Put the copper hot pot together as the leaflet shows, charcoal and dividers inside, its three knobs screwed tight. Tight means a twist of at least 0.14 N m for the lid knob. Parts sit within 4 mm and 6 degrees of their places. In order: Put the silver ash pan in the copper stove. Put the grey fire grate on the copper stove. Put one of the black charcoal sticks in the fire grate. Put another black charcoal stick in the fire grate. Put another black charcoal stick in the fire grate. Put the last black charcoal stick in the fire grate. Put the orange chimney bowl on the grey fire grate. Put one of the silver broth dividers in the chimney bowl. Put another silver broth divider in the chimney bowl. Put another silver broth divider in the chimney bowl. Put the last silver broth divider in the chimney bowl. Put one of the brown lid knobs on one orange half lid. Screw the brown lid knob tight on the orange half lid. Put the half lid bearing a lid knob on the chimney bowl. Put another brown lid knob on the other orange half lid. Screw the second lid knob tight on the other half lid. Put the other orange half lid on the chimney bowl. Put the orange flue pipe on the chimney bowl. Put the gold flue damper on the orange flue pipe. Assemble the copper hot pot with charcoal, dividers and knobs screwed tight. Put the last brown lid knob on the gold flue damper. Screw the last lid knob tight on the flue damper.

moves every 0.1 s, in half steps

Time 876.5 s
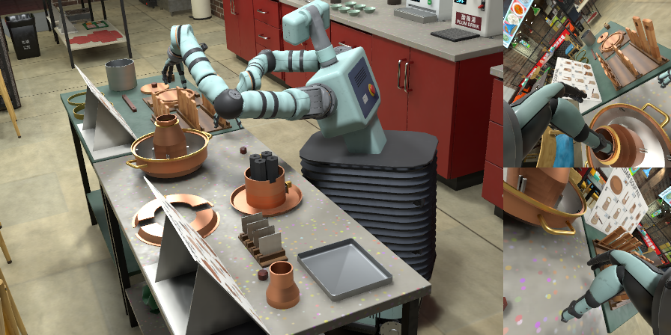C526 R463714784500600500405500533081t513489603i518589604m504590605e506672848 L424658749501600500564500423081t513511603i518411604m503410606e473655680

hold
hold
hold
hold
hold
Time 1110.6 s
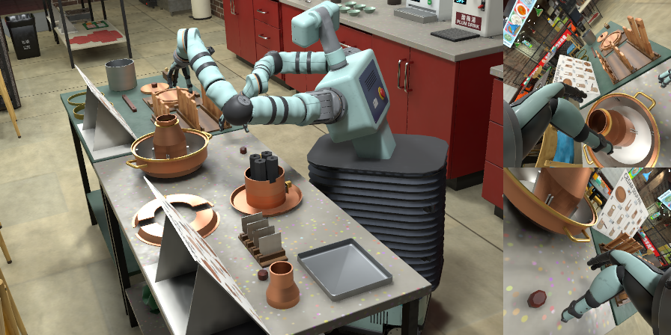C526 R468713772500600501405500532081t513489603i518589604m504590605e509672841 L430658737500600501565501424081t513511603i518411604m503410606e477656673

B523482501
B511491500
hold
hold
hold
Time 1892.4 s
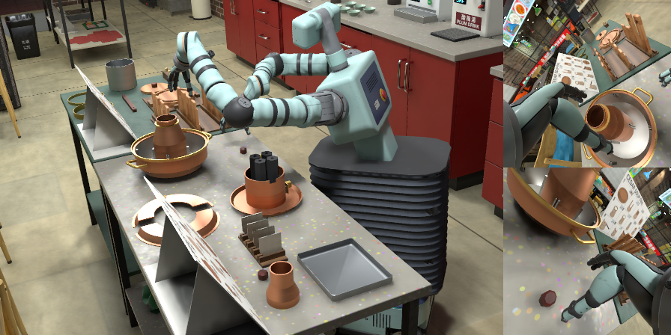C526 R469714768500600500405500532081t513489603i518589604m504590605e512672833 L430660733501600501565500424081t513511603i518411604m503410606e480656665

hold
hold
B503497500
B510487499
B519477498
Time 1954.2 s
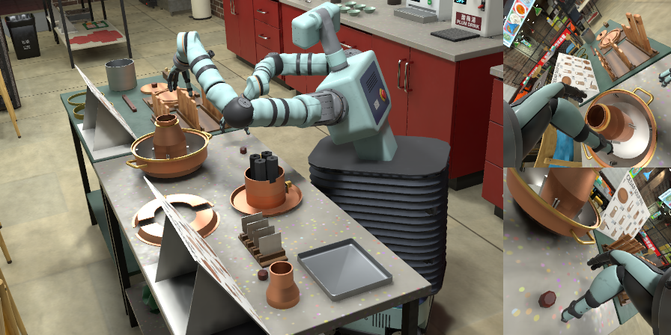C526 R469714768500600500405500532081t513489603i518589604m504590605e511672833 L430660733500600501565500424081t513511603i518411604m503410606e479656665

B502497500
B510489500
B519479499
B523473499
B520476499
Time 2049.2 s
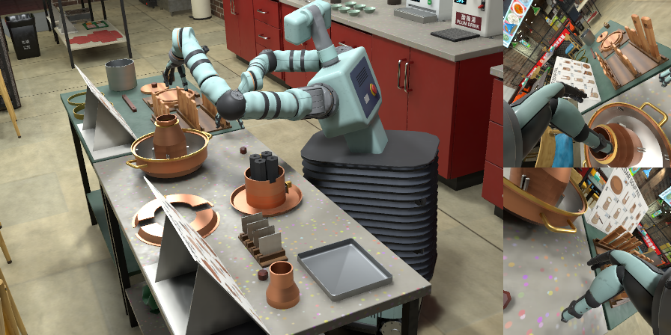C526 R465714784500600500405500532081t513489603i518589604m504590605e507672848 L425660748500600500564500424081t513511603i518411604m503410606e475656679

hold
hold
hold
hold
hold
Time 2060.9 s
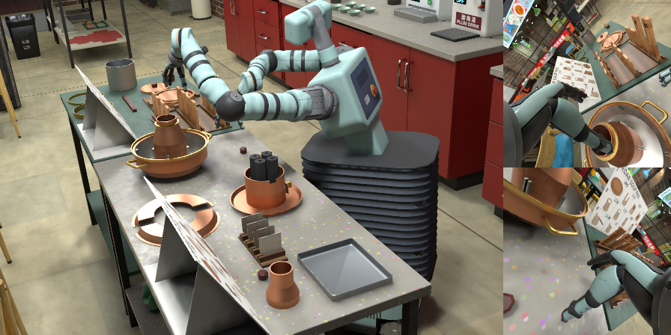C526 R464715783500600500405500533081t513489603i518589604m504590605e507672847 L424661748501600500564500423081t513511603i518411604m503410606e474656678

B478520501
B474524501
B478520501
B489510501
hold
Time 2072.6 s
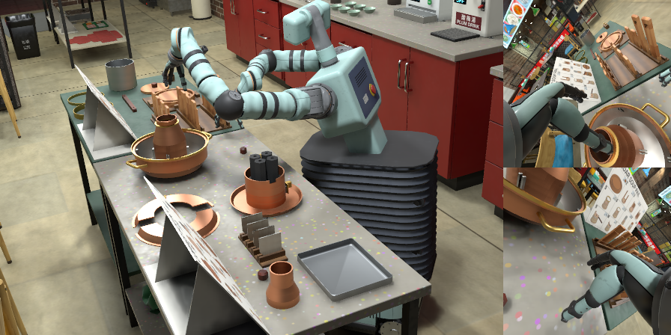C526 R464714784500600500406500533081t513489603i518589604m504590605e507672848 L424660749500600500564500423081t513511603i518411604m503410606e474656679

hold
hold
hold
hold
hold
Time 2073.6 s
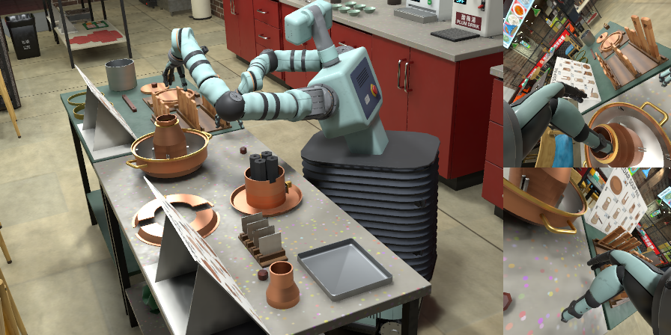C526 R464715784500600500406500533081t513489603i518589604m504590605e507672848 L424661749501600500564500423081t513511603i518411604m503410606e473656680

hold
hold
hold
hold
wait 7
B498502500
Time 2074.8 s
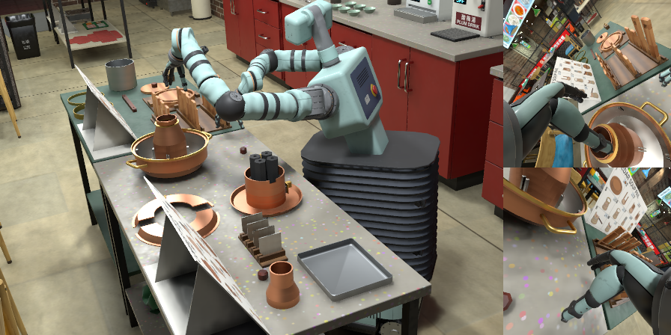C526 R464714784500600500406500533081t513489603i518589604m504590605e507672848 L424661749501600501564500423081t513511603i518411604m503410606e473656680

B490509501
B480518502
B474522503
B476520503
B485513502
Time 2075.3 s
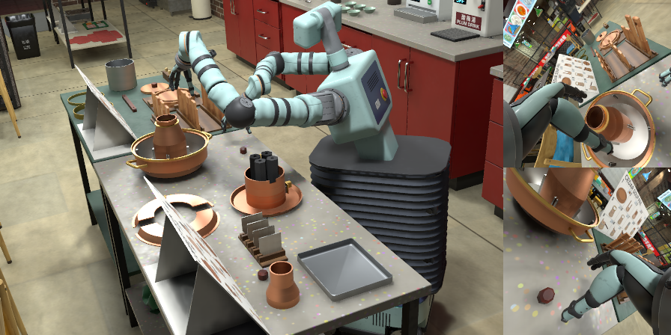C526 R471714768500600501405499532081t513489603i518589604m504590605e512672835 L432660732500600501565501424081t513511603i518411604m503410606e480656667

hold
hold
hold
hold
hold
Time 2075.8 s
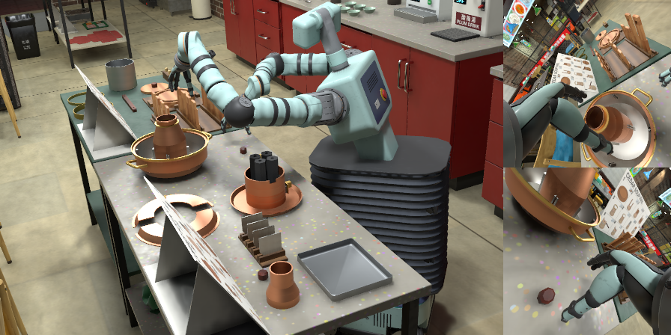C526 R470714769500600500405500532081t513489603i518589604m504590605e513672834 L431660734501600501565500424081t513511603i518411604m503410606e480656665

hold
hold
hold
hold
hold
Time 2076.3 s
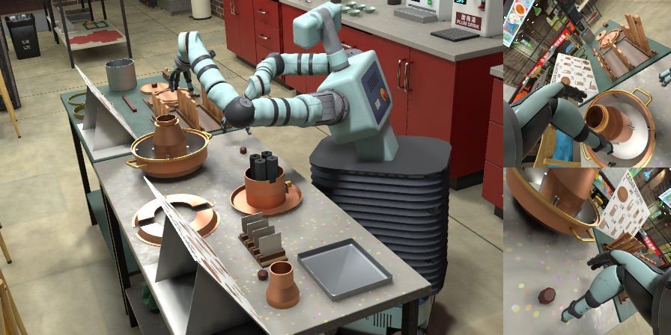C526 R470715769500600500405500532081t513489603i518589604m504590605e513672834 L431661734501600500565500424081t513511603i518411604m503410606e480656665

hold
hold
hold
B506494500
B517485500
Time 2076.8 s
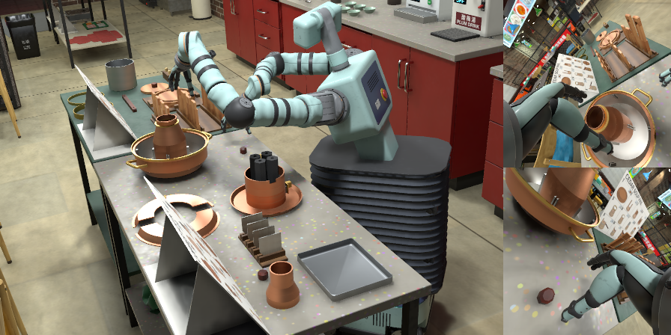C526 R470714771500600501405500532081t513489603i518589604m504590605e512672835 L430660735500600501565501424081t513511603i518411604m503410606e480656667

B525478499
B525477499
B517484499
hold
hold
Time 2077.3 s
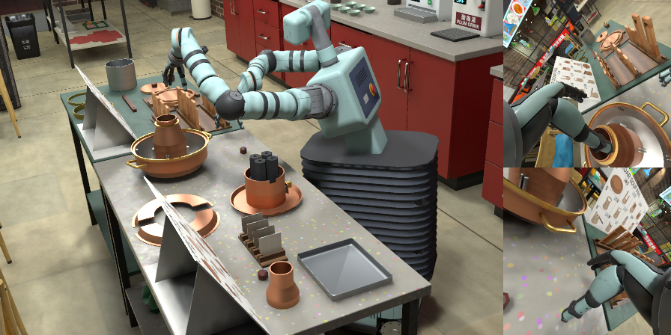C526 R464715785500600499405501532081t513489603i518589604m504590605e506672848 L424661750501600500564499423081t513511603i518411604m503410606e474656679

hold
hold
hold
hold
hold
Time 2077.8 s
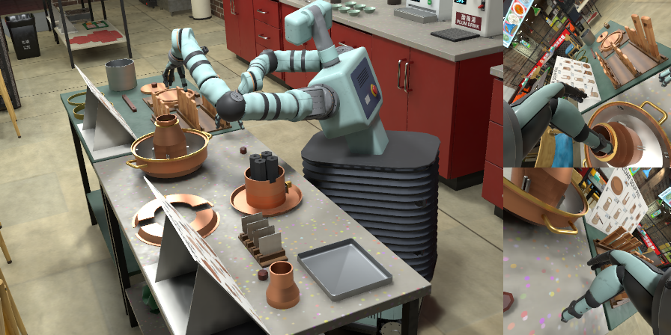C526 R464715783500600500405500533081t513489603i518589604m504590605e507672848 L424661748501600500564500423081t513511603i518411604m503410606e474656679

hold
hold
hold
hold
hold
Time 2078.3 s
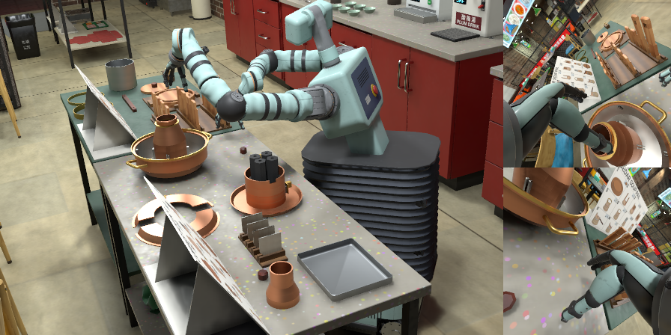C526 R464715783500600500405500532081t513489603i518589604m504590605e507672847 L425661748501600500564500423081t513511603i518411604m503410606e474656679

hold
hold
hold
hold
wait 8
B497503500
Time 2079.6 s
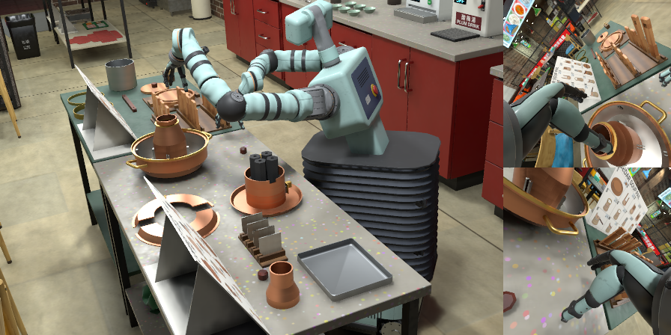C526 R464715783500600500405500532081t513489603i518589604m504590605e507672847 L425661747501600500564500423081t513511603i518411604m503410606e474656679

B489512500
B480521501
B476524501
B481520501
B491510501
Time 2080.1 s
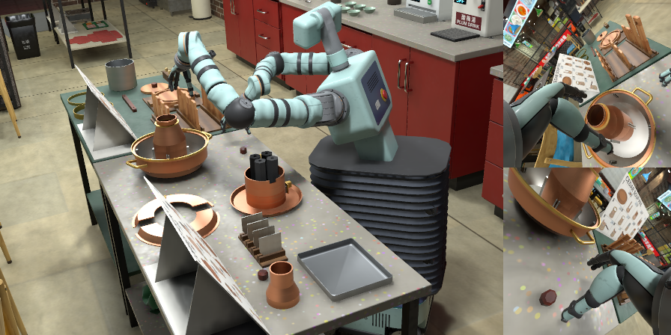C526 R470714768500600501405499532081t513489603i518589604m504590605e511672834 L431660732500600501565501424081t513511603i518411604m503410606e479656666

hold
hold
hold
hold
hold
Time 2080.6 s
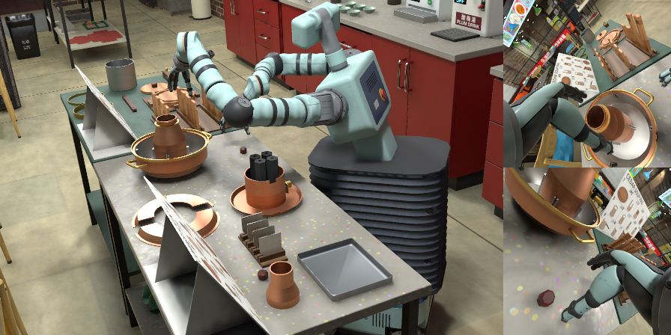C526 R469714769500600500405500532081t513489603i518589604m504590605e511672834 L430660733500600501565500424081t513511603i518411604m503410606e480656665

hold
hold
hold
hold
hold
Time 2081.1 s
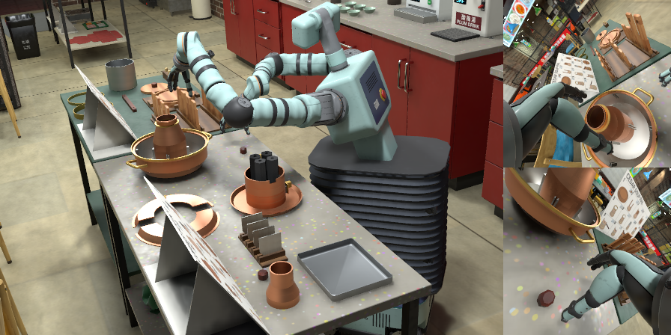C526 R469714769500600500405500532081t513489603i518589604m504590605e511672834 L430661734501600501565500424081t513511603i518411604m503410606e479656665

hold
hold
hold
B505495500
B515486499
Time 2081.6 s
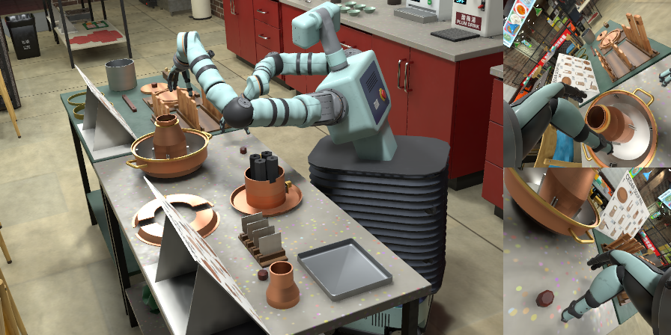C526 R469714770500600500405500532081t513489603i518589604m504590605e511672835 L429660735500600501565501424081t513511603i518411604m503410606e479656666

B523479498
B524478498
B517485499
hold
hold
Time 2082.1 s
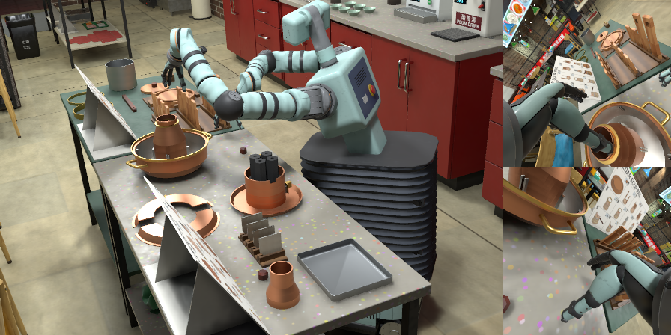C526 R463715784501600499405501533081t513489603i518589604m504590605e506672847 L423661749501600500564499423081t513511603i518411604m503410606e473656678

hold
hold
hold
hold
hold
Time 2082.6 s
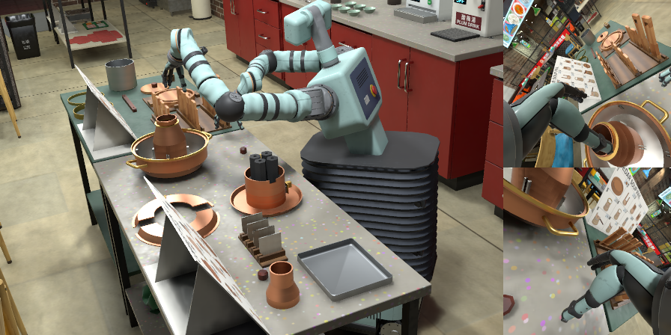C526 R463715783500600500405500533081t513489603i518589604m504590605e506672847 L424661747501600500564500423081t513511603i518411604m503410606e473656678

hold
hold
hold
hold
hold
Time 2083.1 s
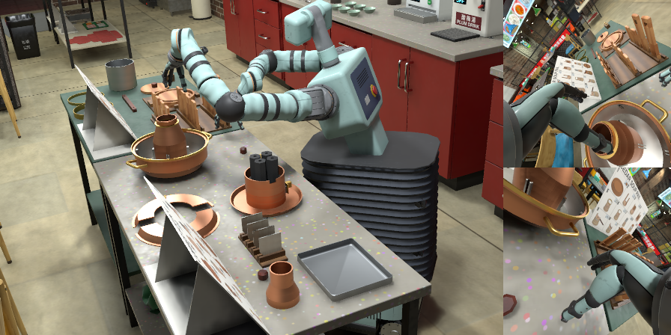C526 R464715782500600500405500533081t513489603i518589604m504590605e506672847 L424661747501600500564500423081t513511603i518411604m503410606e473656678

hold
hold
hold
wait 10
B495505500
B485514501
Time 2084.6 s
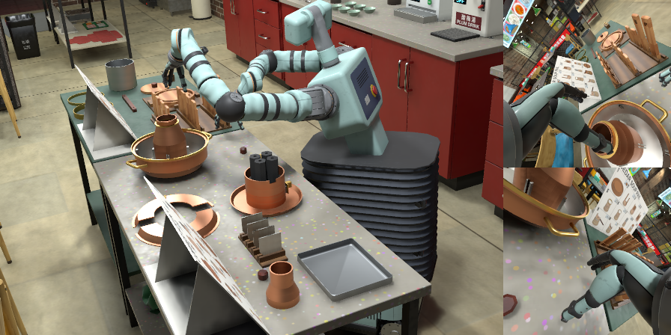C526 R464715782500600499405500533081t513489603i518589604m504590605e507672846 L424661747501600500564500423081t513511603i518411604m503410606e474656677

B477521501
B476522501
B482517501
hold
hold
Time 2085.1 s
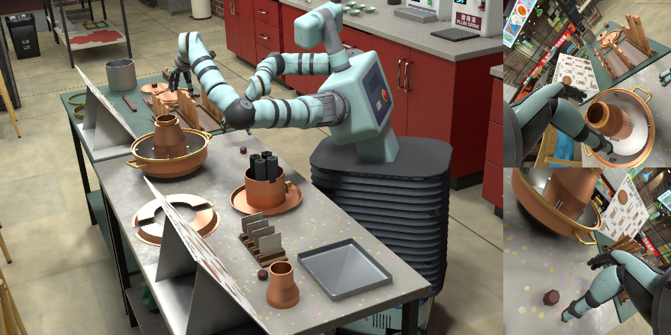C526 R470714767500600501405499532081t513489603i518589604m504590605e512672834 L431660731500600501565501424081t513511603i518411604m503410606e479656665

hold
hold
hold
hold
hold
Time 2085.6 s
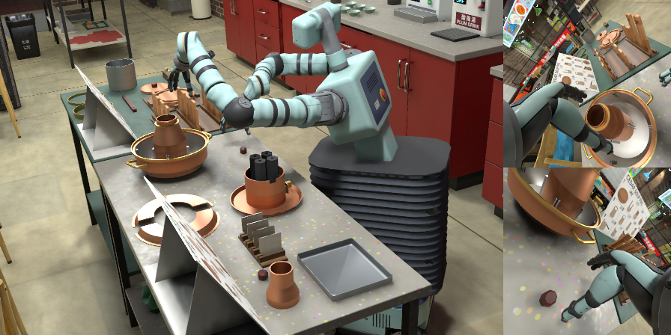C526 R470714768500600500405500532081t513489603i518589604m504590605e511672833 L430660733500600501565500424081t513511603i518411604m503410606e480656665

hold
hold
hold
hold
hold
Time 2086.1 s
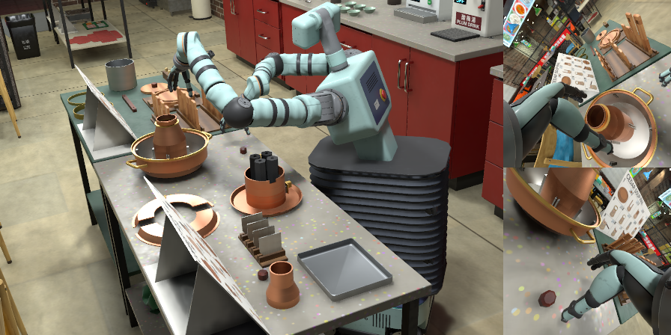C526 R469714769500600500405500532081t513489603i518589604m504590605e512672834 L430660733501600501565500424081t513511603i518411604m503410606e479656665

hold
B501499500
B507492500
B516481500
B523473501
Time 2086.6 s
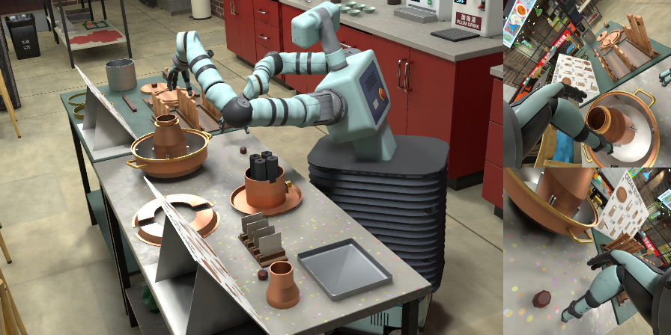C526 R468714772500600501405500532081t513489603i518589604m504590605e510672839 L429660737500600501565501424081t513511603i518411604m503410606e478656670

B524473501
B517481500
hold
hold
hold
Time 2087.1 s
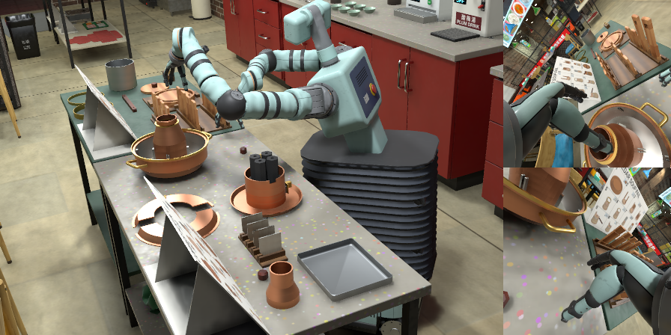C526 R464714784500600500405500532081t513489603i518589604m504590605e506672848 L425660748500600500565500424081t513511603i518411604m503410606e475656679

hold
hold
hold
hold
hold
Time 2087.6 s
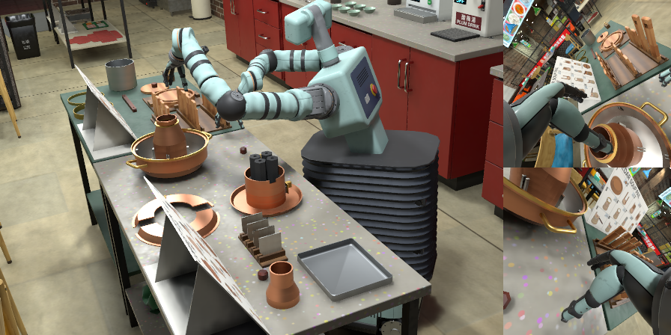C526 R464715784500600500405500532081t513489603i518589604m504590605e506672849 L424661749501600500565500424081t513511603i518411604m503410606e474656680

hold
hold
hold
hold
hold
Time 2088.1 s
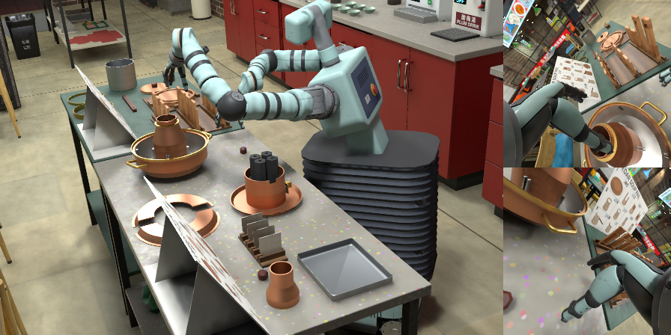C526 R464715784500600500405500532081t513489603i518589604m504590605e506672849 L425661748501600500565500424081t513511603i518411604m503410606e474656680

hold
hold
hold
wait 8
B495505500
B485515499
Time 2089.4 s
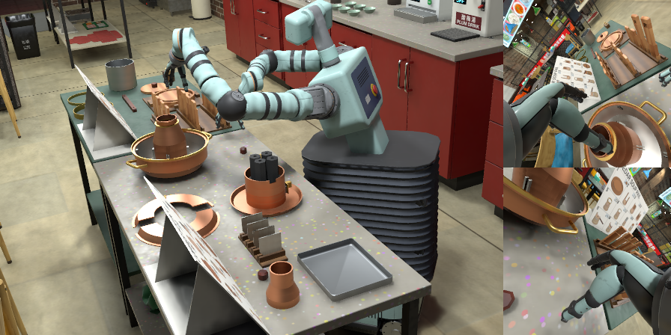C526 R465715783500600499405501532081t513489603i518589604m504590605e507672847 L425661748501600500565499424081t513511603i518411604m503410606e475656679

B477523499
B475524499
B480519499
B490510500
hold
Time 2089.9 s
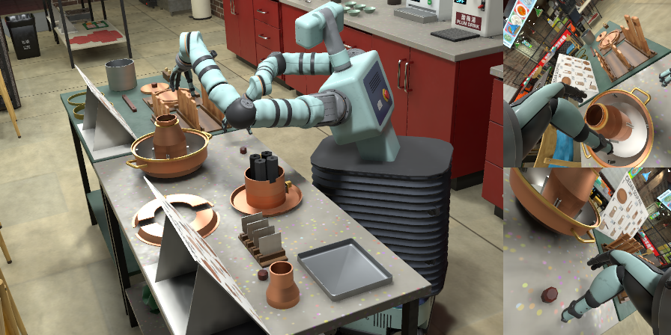C526 R471714769500600500405500532081t513489603i518589604m504590605e513672835 L431660733500600501564501424081t513511603i518411604m503410606e480656666

hold
hold
hold
hold
hold
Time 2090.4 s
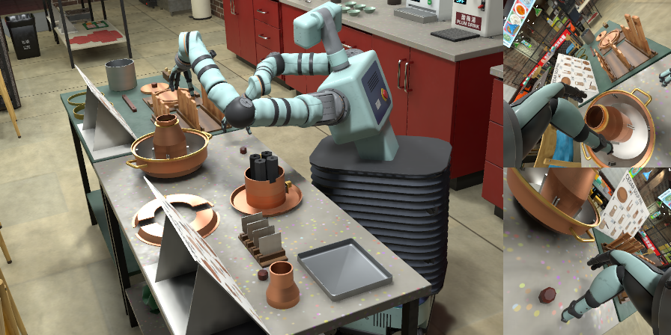C526 R471714769500600500405500532081t513489603i518589604m504590605e513672834 L431660734500600501564500424081t513511603i518411604m503410606e480656666

hold
hold
hold
hold
hold
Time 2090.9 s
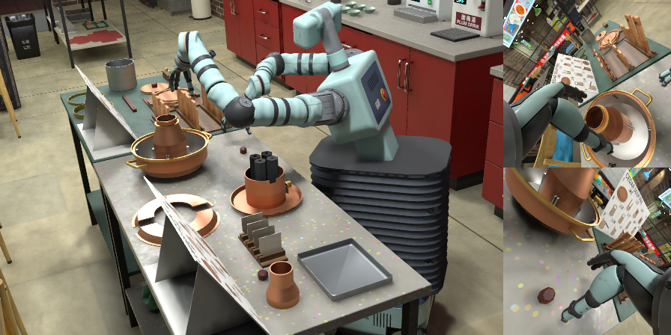C526 R470714770500600500405500532081t513489603i518589604m504590605e513672834 L431660734501600501564500423081t513511603i518411604m503410606e480656666

hold
B501499500
B508493500
B518483499
B524476499
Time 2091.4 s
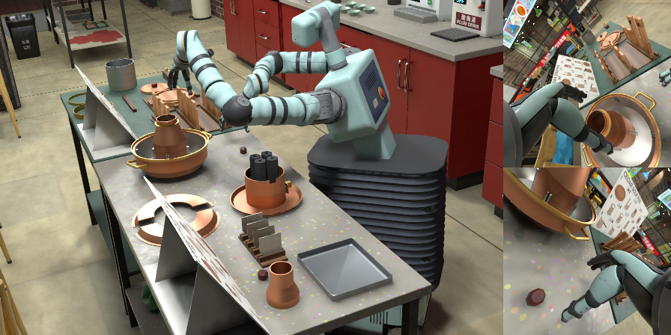C526 R468714776500600500405500532081t513489603i518589604m504590605e511672840 L428660740500600501564501423081t513511603i518411604m503410606e478656671

B523477499
B516485499
hold
hold
hold
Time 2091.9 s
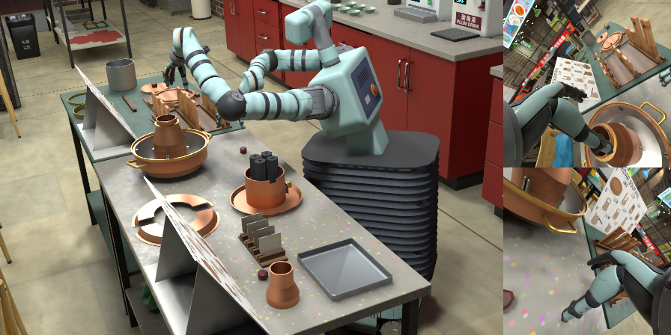C526 R465714784500600500405500533081t513489603i518589604m504590605e507672848 L425660748500600501564500423081t513511603i518411604m503410606e474656679

hold
hold
hold
hold
hold
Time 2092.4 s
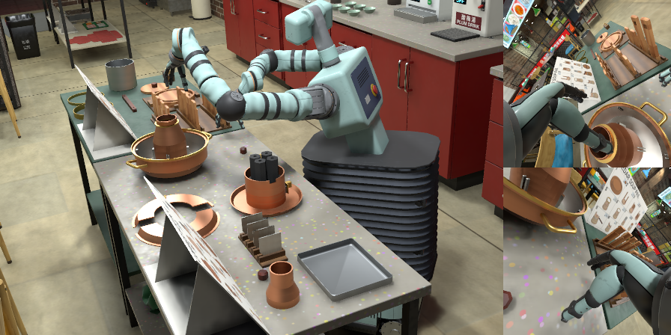C526 R464714784500600500405500533081t513489603i518589604m504590605e507672848 L425660749501600501564500423081t513511603i518411604m503410606e474656680

L504496499
R502498503
hold
hold
hold
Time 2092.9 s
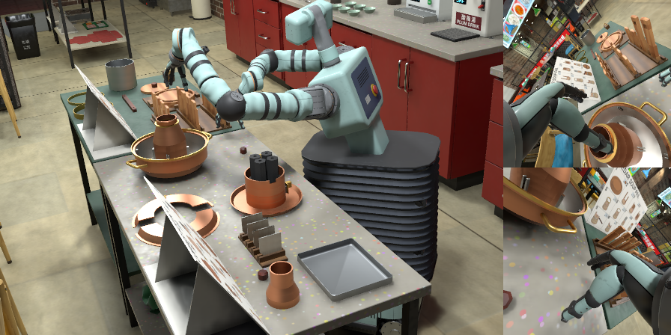C526 R464715784500600500405500533081t513489603i518589604m504590605e507672849 L425661749501600500564500423081t513511603i518411604m503410606e474656680

hold
hold
hold
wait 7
B495505500
B485515500
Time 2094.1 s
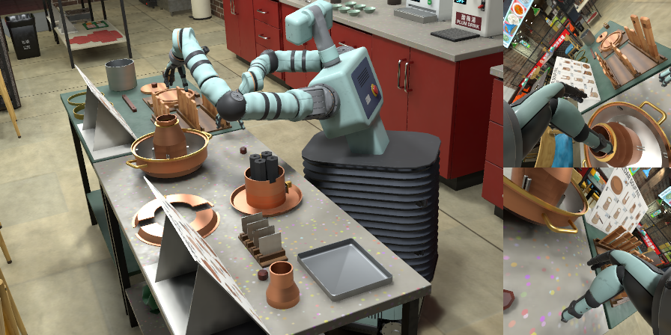C526 R465715783500600499405501533081t513489603i518589604m504590605e508672847 L425661748501600500564499423081t513511603i518411604m503410606e475656679

B477522499
B475524500
B481519500
hold
hold
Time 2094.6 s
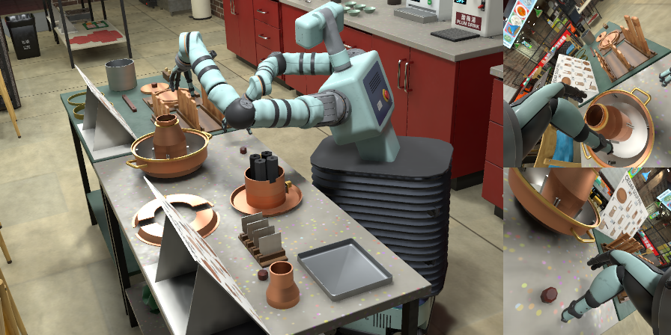C526 R471714769500600501406500533081t513489603i518589604m504590605e513673835 L431660734500600501564501423081t513511603i518411604m503410606e479656666

hold
hold
hold
hold
hold
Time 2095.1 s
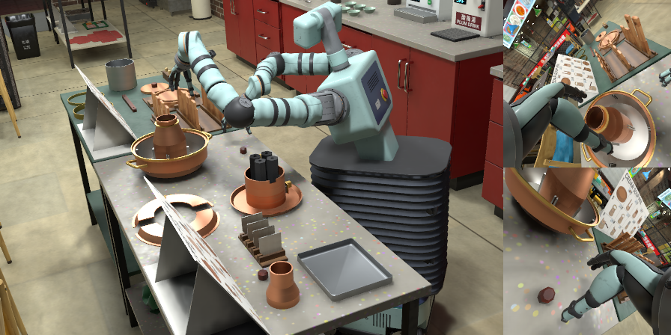C526 R470714770500600500405500533081t513489603i518589604m504590605e513672835 L431660734500600501564500423081t513511603i518411604m503410606e480656666

hold
hold
hold
hold
hold
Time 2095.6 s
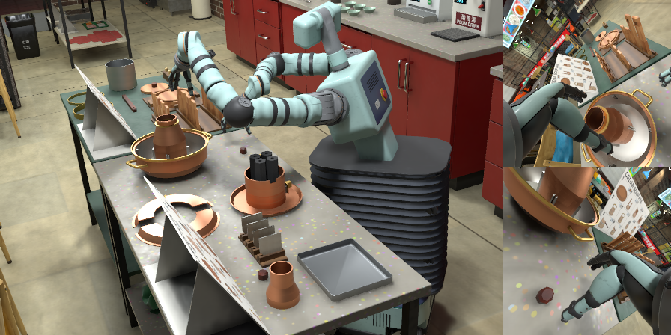C526 R470714770500600500406500533081t513489603i518589604m504590605e513672835 L430660735501600501564500423081t513511603i518411604m503410606e480656666

hold
B504496500
B513488501
B522479502
B525476502
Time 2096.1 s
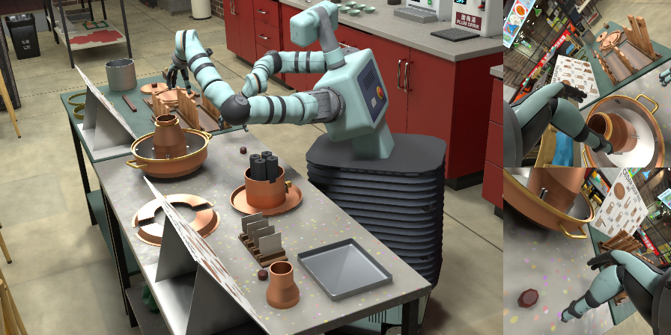C526 R466715778500600500405500532081t513489603i518589604m504590605e510673842 L427661743501600501564500423081t513511603i518411604m503410606e477656673

B521480501
B511489500
hold
hold
hold
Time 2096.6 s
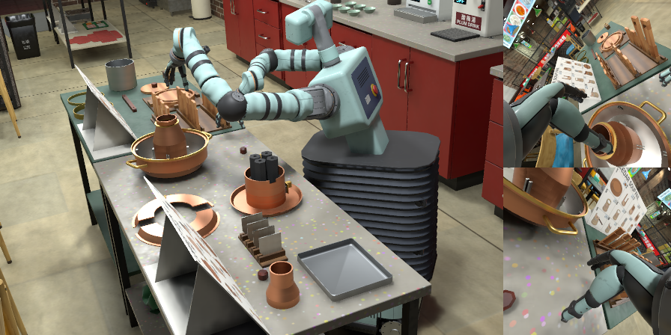C526 R465714783500600500405500532081t513489603i518589604m504590605e506672848 L425660747500600501564501424081t513511603i518411604m503410606e474656679

hold
hold
hold
hold
hold
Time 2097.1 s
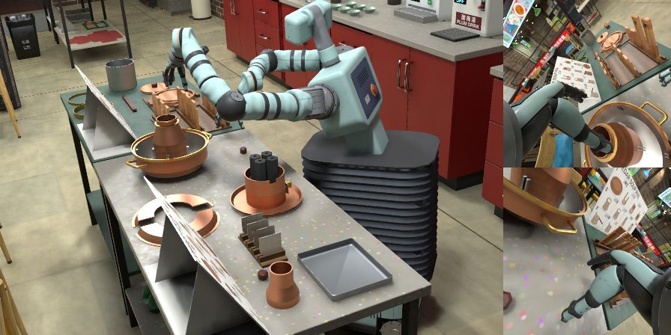C526 R464714784500600500405500532081t513489603i518589604m504590605e506672848 L425660748500600501564500423081t513511603i518411604m503410606e474656680

hold
hold
hold
hold
hold
hold
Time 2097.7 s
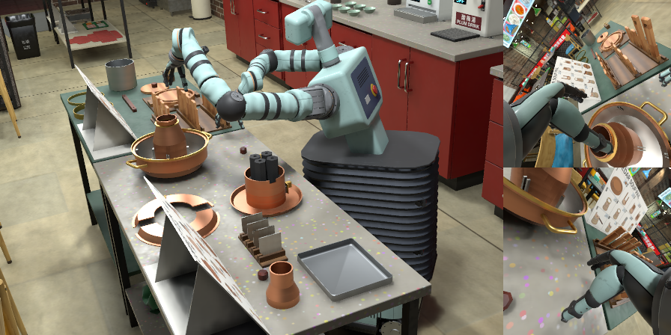C526 R464715784500600500405500532081t513489603i518589604m504590605e507672848 L425661748501600501564500423081t513511603i518411604m503410606e474656680

hold
hold
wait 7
B499501500
B493507500
B483516500
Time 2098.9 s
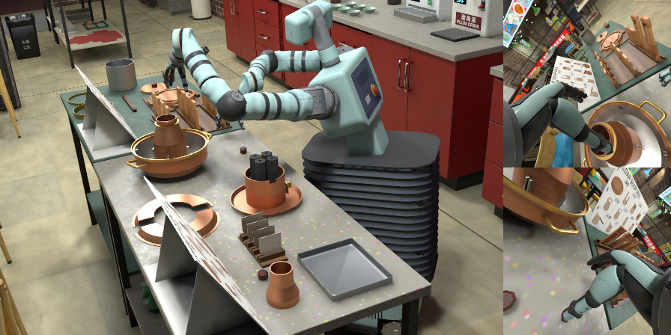C526 R465715782500600499405501532081t513489603i518589604m504590605e507672847 L425661747501600500564499423081t513511603i518411604m503410606e475656678

B476524500
B475525500
B481518500
hold
hold
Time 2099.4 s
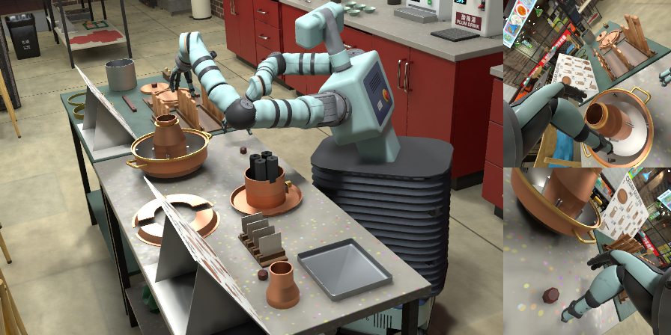C526 R471714767500600501405499532081t513489603i518589604m504590605e513673834 L432660732500600501564501424081t513511603i518411604m503410606e480656665

hold
hold
hold
hold
hold
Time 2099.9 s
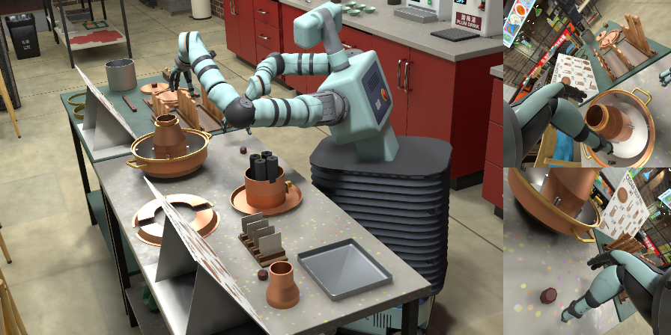C526 R471714769500600500405500532081t513489603i518589604m504590605e513672834 L431660733500600501564500424081t513511603i518411604m503410606e480656665

hold
hold
hold
hold
hold
